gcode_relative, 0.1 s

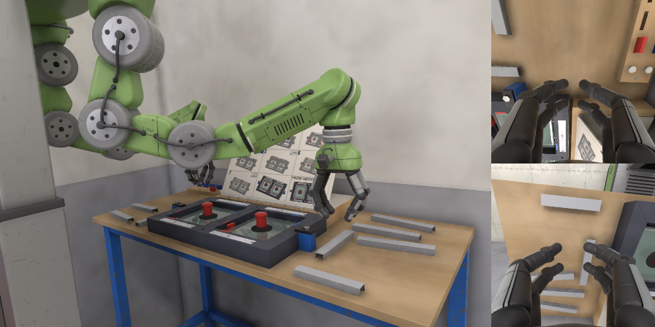R 340 -508 121, 0 0 -100, -12 99 0, 32, tips 18 -24 147, 18 24 146, -18 24 147, -18 -24 147. L 520 124 97, -1 -1 -100, 100 0 -1, 15, tips 18 16 146, 18 -15 146, -18 -15 146, -18 15 146. Base. Camera -318 -818 351, 75 64 -16, 64 -76 -7

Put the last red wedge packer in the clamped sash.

T1 G91 G1 X0.0 Y0.0 Z0.0 A0.0 B0.0 C0.0 S31.3
T2 G91 G1 X22.1 Y16.8 Z0.3 A0.0 B0.0 C0.0 S15.7
